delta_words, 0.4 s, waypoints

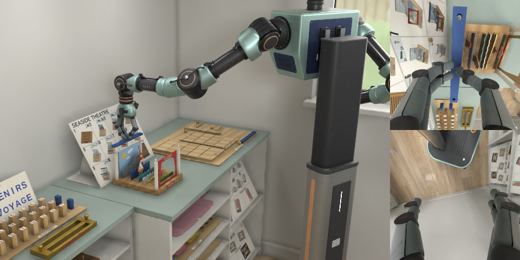R 656 812 2084, 0 100 0, -80 0 61, 126, tips 0 -75 146, 12 74 147, -12 74 147. L -287 688 1944, -1 100 0, 87 0 -49, 4, tips 0 11 144, 12 -10 146, -12 -10 145. Base. Camera 882, 0 32 95, 100 0 0

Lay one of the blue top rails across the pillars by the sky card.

R right 0t500500500i500500500m500500500 L right 1 down 5 away 2 tipaway 1 tipleft 1 close 4t500491496i500506498m500505498
